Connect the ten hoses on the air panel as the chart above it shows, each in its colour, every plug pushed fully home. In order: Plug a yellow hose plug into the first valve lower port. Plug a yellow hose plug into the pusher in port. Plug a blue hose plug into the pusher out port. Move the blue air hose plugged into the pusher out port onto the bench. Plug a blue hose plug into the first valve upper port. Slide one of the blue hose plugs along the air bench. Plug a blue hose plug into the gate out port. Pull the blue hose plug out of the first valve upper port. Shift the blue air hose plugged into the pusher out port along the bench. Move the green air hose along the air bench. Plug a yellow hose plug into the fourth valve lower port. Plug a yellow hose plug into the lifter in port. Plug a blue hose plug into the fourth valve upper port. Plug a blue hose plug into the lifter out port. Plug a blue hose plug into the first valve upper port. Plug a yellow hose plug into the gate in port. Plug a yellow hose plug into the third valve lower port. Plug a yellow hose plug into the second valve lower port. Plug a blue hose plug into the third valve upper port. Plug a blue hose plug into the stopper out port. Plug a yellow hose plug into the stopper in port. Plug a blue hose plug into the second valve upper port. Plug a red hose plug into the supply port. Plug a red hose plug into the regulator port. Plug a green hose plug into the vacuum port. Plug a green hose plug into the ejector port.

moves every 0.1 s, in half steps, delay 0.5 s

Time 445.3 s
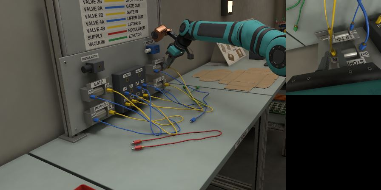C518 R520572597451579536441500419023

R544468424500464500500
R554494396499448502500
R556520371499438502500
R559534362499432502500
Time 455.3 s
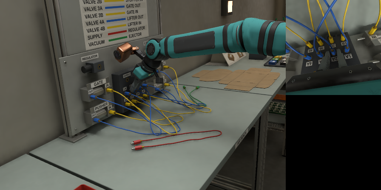C518 R480582539450579536442500419023

R541522353497446501500
R531524350497446501500
R514528351498444499500
R493532350498444499500
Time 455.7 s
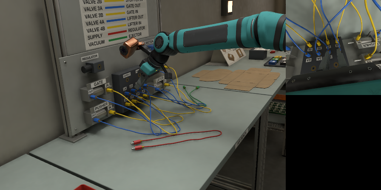C518 R486577528445579529454500411023

R470536355498442499500
R451542361498444499500
R448554379498446499500
R454570404497450501500
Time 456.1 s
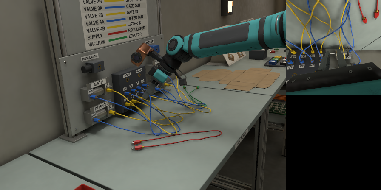C518 R492581504439578511483500401023

R471572435497458501500
R486562466497472501500
R496542486498484499500
R501520496498492499500
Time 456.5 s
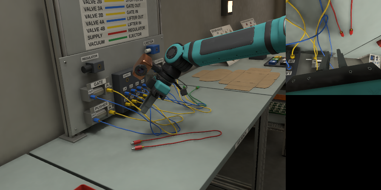C518 R487587480439578491515501401023

R501506498
hold
hold
hold
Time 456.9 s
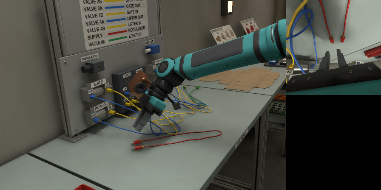C518 R482599470442578478536500407023

hold
hold
R504508499502500501500
R504522501
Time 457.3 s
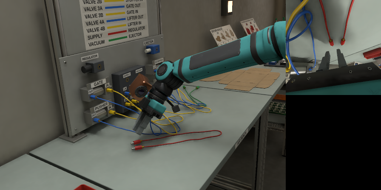C518 R482601470443578476538499408023

R504538501503502499500
R502544501
R503542499
R503532499
hold
R503508499500500500477
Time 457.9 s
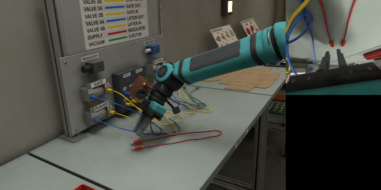C518 R482604470443578476538500408023

R503500499
hold
hold
R503496499
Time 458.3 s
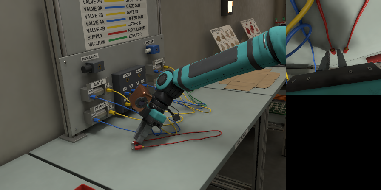C518 R482610470443579477538500407023

R503484499
R503464499500502500500
R503430499500510500500
R503398505500522500500
R507378530500538500500
R511376563502552501500
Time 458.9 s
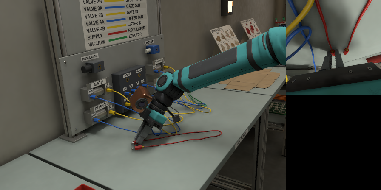C518 R482610470443579477538500407012

R518394603501560503500
R522416630501562503500
R525434645501562503500
R527442652502562501500
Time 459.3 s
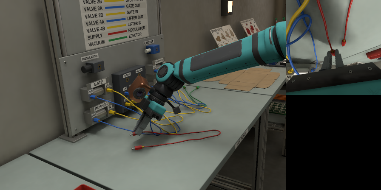C518 R482599470442579481531500405012

R526446654502562501500
R522448655502562501500
R510454647504560501500
R492462632504556499500
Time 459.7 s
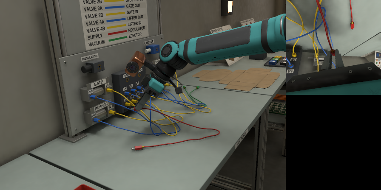C518 R484583487438579500498499400012

R478476596504544499500
R473486563503532499500
R480494529
R490496511502508501500
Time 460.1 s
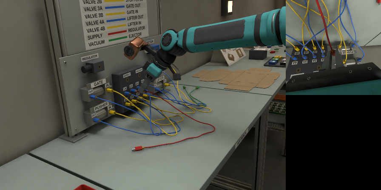C518 R488574512442579521464499407012

hold
hold
hold
hold
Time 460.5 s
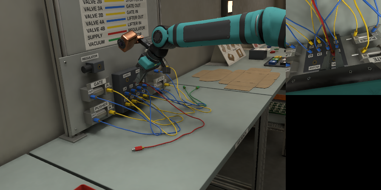C518 R484570528450579535442500418012

hold
R492496510
R482496521499500502500
R474496527
R474498527
R478494520
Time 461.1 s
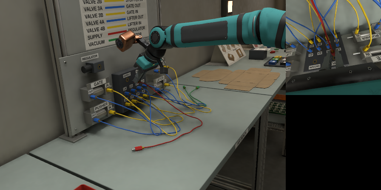C518 R483570529450579537441501419012

R480494516
R483496513
R485496512500500500500
R485498512
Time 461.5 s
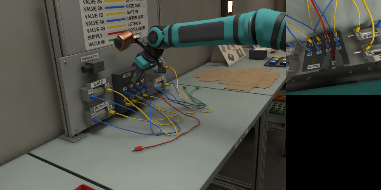C518 R481570532450579537441500419012

R486498510
R489498509
hold
R497498503
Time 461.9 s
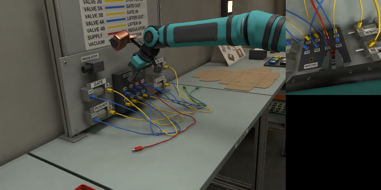C518 R477570535450579537441500419012

R499498502
R500498500
hold
hold
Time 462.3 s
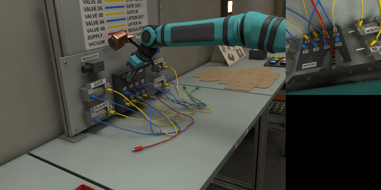C518 R476570536451579536441500419012

R500498500501500503515
R500498500501500503511
hold
hold
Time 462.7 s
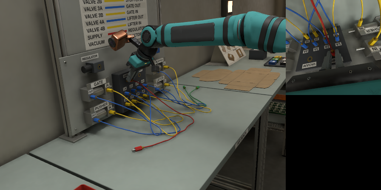C518 R476570536451579536441500419012

R505492497500500500500
R508484494
R515474488500498500500
R521464463500488500500
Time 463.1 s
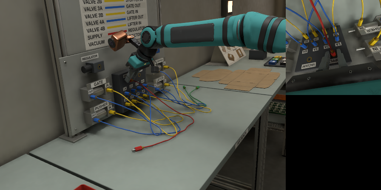C518 R475570536450579537441500419023

R527466433500476500500
R522490396500464500500
R517520368500454500500
R511544354500450500500
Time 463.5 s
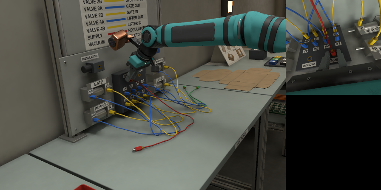C518 R476569536450579536441500419023

R511554348500448500500
R511554348499448502500
R510554345497448501500
R510554345498448499500
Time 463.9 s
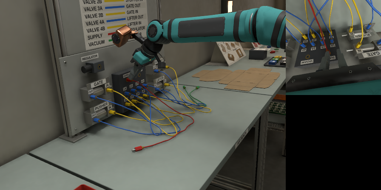C518 R479566521445579528455500410023

R510556345498446499500
R512560346498446499500
R512564352498446499500
R511576373498448499500
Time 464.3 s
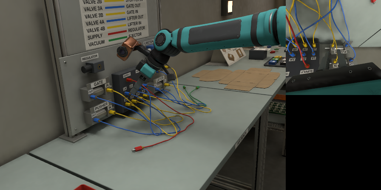C518 R481575499439578513480501402023

R508582401498452499500
R506576439498464499500
R504560470496476499500
R504534489
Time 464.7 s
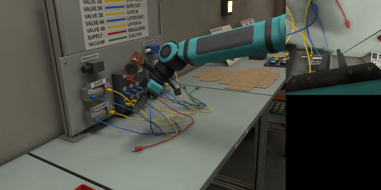C518 R482584474438578495510501400023

hold
R503502499500498500500
hold
hold
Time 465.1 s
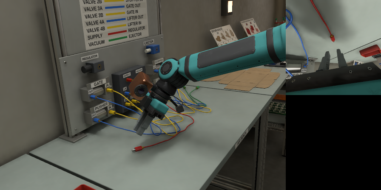C518 R483597459442578479534501406023

hold
hold
R502510501
R502522501
R502538501
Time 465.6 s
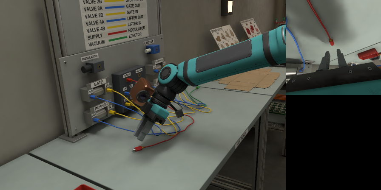C518 R483601458443578477538500407023

R503544499
R504540499500500500500
R504532499
R504518499
R503508499500500500477
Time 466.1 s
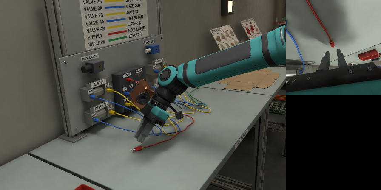C518 R483603458443578477538500407023

hold
hold
hold
R503494499
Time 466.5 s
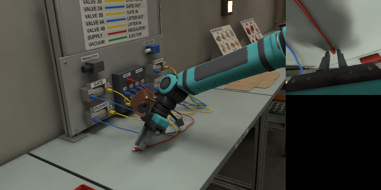C518 R483610458443578476538500407023

R503482499
R502464501500502500500
R499430504500512500500
R497400509500524500500
R486374529500540500500
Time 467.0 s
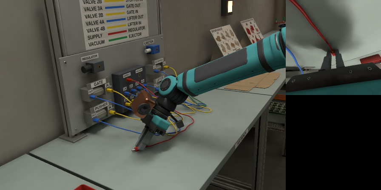C518 R483611458443579476538500407014

R477366551502550501500
R465364573501558503500
R461366584501560503500
R460366588501560503500
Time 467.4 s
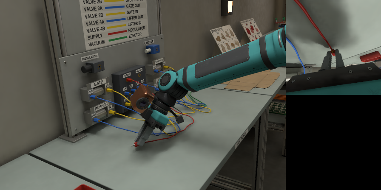C518 R483604459442579478535499406014

R459366590502560501500
R457368591502560501500
R457374591504562501500
R449388588503560503500
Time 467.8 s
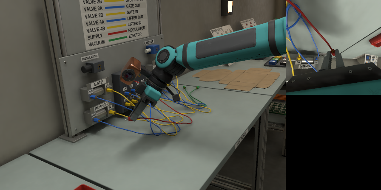C518 R479583467439579495507499400014

R445410583503558503500
R448442567502546501500
R459472547502532501500
R475490525
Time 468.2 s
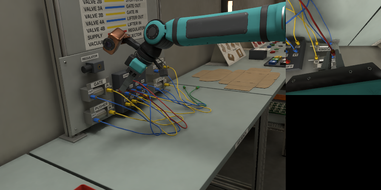C518 R471559484442579518469499405014

R489496509502508501500
hold
hold
hold
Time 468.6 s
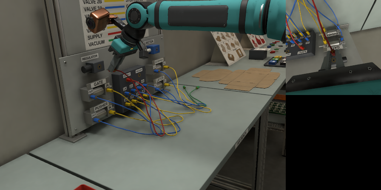C518 R463548495448579533445499416014

hold
hold
R494494511
R487494521500498500500
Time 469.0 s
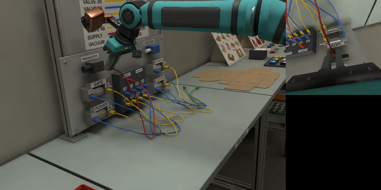C518 R460547497450578537441500420014

R480494529
R477496526
R478496520
R482494515
R483498513
R485496512
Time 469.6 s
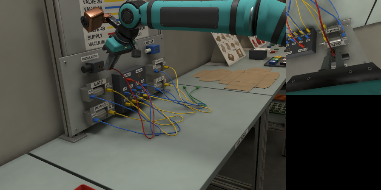C518 R458547499450579537441500419014

R485496512
R488496511
hold
hold
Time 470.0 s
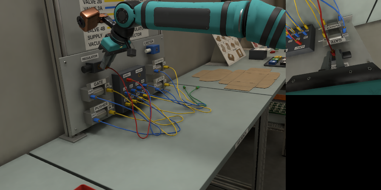C518 R455547503450579536441500419014

R499498504
R502498501
hold
hold
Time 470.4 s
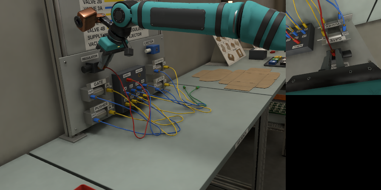C518 R453547504451579536441500419014

hold
R502496501502500501514
R502496501502500501509
hold
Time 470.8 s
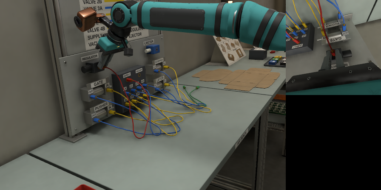C518 R453547504450579536441500419014

hold
R506490496
R511480493
R527468494499504502500
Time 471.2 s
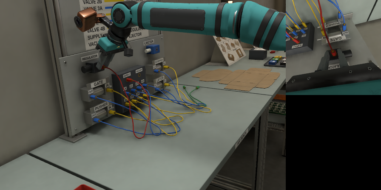C518 R453547505450579536441500419028

R552460503501508503500
R580470527501514503500
R604494554503518503500
R618522577503520503500
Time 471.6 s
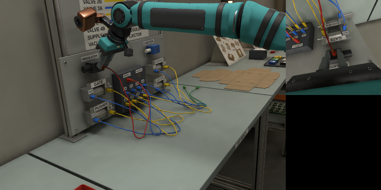C518 R453546504450579537441500419023

R624536588503522503500
R626540591504522501500
R626538591504522501500
R626540591504522501500
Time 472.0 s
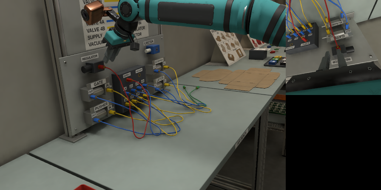C518 R461541506451578539437500422023

R627540593504524501500
R626540595504524501500
R621540599504524501500
R614540606504524501500
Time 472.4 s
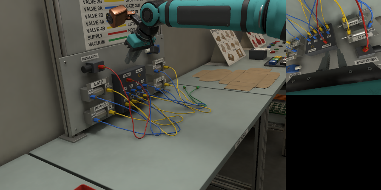C518 R481547521455576546429500430023

R606540611504524501500
R597542619504524501500
R588544627504524501500
R583542631504524501500
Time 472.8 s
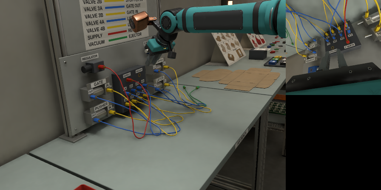C518 R501555536460575553420500440023

R578542634506524502500
R573542634506522502500
R573540636506522500500
R573540636504522499500
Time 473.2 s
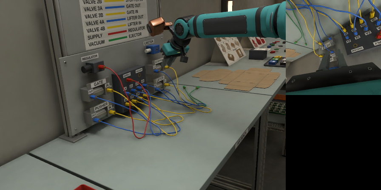C518 R520563558467573560412499452023

R573540636504524499500
R571544635506524500500
R571544635506524500500
R565552634506524500500
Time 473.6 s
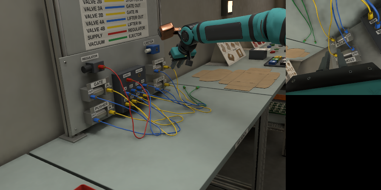C518 R531569577473572564407499463023

R554566630506524500500
R530582613506524500500
R502596587506522500500
R483590558504518501500
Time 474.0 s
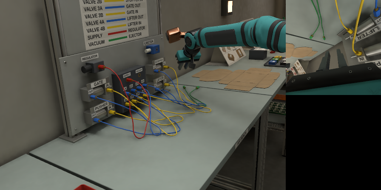C518 R543576600482571569403500475023

R478572533504512501500
R482544517
hold
R496506501501502498500
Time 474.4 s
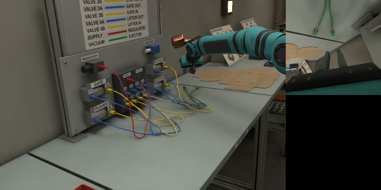C518 R551590623493569572401500490023

hold
hold
hold
hold
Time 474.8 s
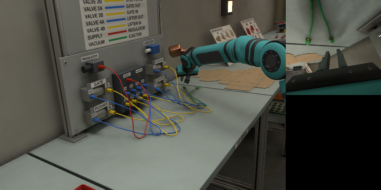C518 R548600627496567574400500495023

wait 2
R501508496
R502522494499500502500
R502536494
R504544495
R501540496
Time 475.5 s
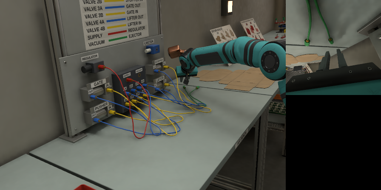C518 R547601627497568574400500496023

R501532498
R501518498
R501508498500500500477
hold
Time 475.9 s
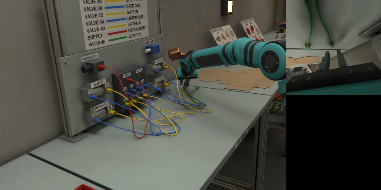C518 R548605627497568573400500496023

R501498498
hold
R501494498
R503482499
